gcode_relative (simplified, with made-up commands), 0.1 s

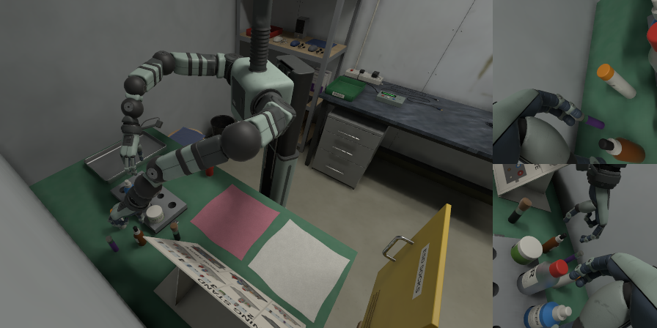R 545 86 187, 3 -1 -100, 42 91 1, 62, tips 13 2 104, 20 77 105, 6 77 106, -8 34 55. L 591 285 134, 0 1 -100, -97 26 0, 52, tips 13 -8 104, 20 -72 105, 5 -72 105, -8 -34 55. Base. Camera 435 806 801, -30 -67 -68, -93 37 4

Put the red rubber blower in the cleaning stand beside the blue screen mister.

T1 G91 G1 X-13.9 Y-2.7 Z2.3 A-0.2 B0.2 C3.6 S65.9
T2 G91 G1 X0.3 Y0.0 Z-0.2 A0.0 B0.0 C0.0 S51.4
